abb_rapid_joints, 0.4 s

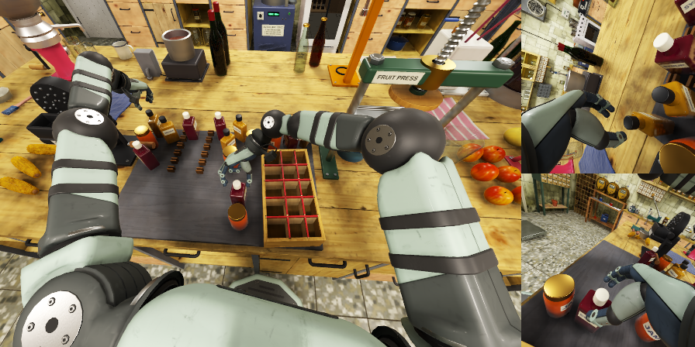R joints 115 -14 31 69 -36 -51 -33, 397 152 139, -45 -6 -89, -12 99 0, 54, tips 13 6 105, 20 73 105, 5 73 105, -8 34 56. L joints 104 40 45 18 39 -36 -96, 636 582 171, 3 25 -97, -99 11 0, 37, tips 13 -15 105, 20 -63 105, 6 -64 105, -8 -34 55. Torso joints 719. Base. Head 13 56. Camera 125 19 621, 55 12 -83, 22 -98 0
T_ROB_R: MoveAbsJ [115.4,-13.9,31.1,68.9,-35.7,-51.0,-32.6], vmax, fine, tool0;
T_ROB_R: g_MoveTo 54.4;
T_ROB_R: Set_thumb [12.7,6.0,104.7];
T_ROB_R: Set_index [19.8,73.1,105.4];
T_ROB_R: Set_middle [5.4,72.9,105.2];
T_ROB_R: Set_ring [-8.3,33.8,55.8];
T_ROB_L: MoveAbsJ [103.8,40.4,44.6,18.2,38.8,-36.3,-96.0], vmax, fine, tool0;
T_ROB_L: g_MoveTo 36.5;
T_ROB_L: Set_thumb [12.5,-14.6,104.7];
T_ROB_L: Set_index [20.2,-63.5,105.3];
T_ROB_L: Set_middle [5.5,-63.9,105.1];
T_ROB_L: Set_ring [-8.3,-34.0,55.1];
Set_torso [719.4];
Set_base [0.0,0.0,0.0];
Set_head [12.7,55.6];

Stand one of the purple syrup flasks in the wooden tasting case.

T_ROB_R: MoveAbsJ [110.9,-15.6,28.4,67.3,-35.2,-48.6,-35.4], vmax, fine, tool0;
T_ROB_R: g_MoveTo 49.2;
T_ROB_R: Set_thumb [12.7,9.0,104.7];
T_ROB_R: Set_index [19.8,69.1,105.4];
T_ROB_R: Set_middle [5.4,68.9,105.2];
T_ROB_R: Set_ring [-7.7,33.7,55.3];
T_ROB_L: MoveAbsJ [103.8,40.4,44.7,18.3,38.9,-36.2,-96.1], vmax, fine, tool0;
T_ROB_L: g_MoveTo 36.2;
T_ROB_L: Set_thumb [12.5,-14.8,104.6];
T_ROB_L: Set_index [20.2,-63.3,105.3];
T_ROB_L: Set_middle [5.5,-63.8,105.1];
T_ROB_L: Set_ring [-8.3,-33.9,54.3];
Set_base [0.0,0.1,0.0];
